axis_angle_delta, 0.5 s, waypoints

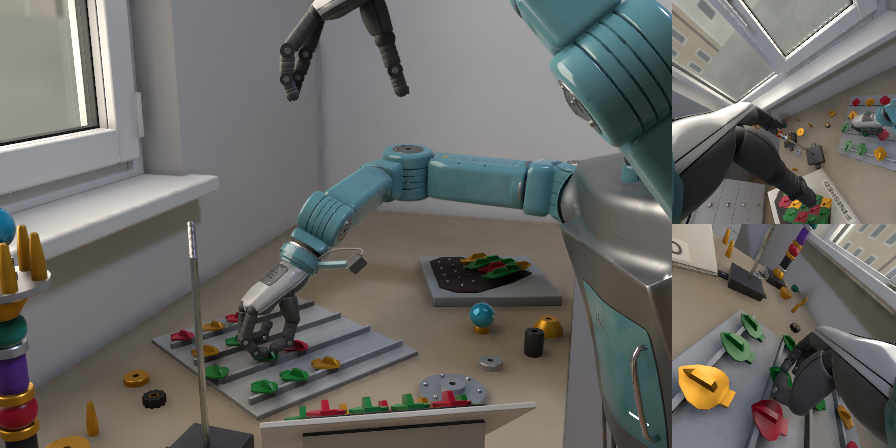R 668 -82 19, 5 8 -100, 87 49 8, 0, tips 17 36 107, 19 53 109, 6 43 74. L 561 87 416, 0 0 -100, -100 0 0, 96, tips 15 12 123, 21 -106 124, 4 -106 125. Base. Camera 618 846 464, -5 -96 -26, -100 6 -1

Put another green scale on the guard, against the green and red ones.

right position: -0.2 -0.2 1.5; rotation: -0.06 0.11 0.99 0.5; thumb: 0.1 0.4 -0.4; index: 0.1 -0.5 -0.4; middle: 0.0 0.0 -0.4
left position: 0.0 0.0 0.0
base: 0.0 0.0 0.0
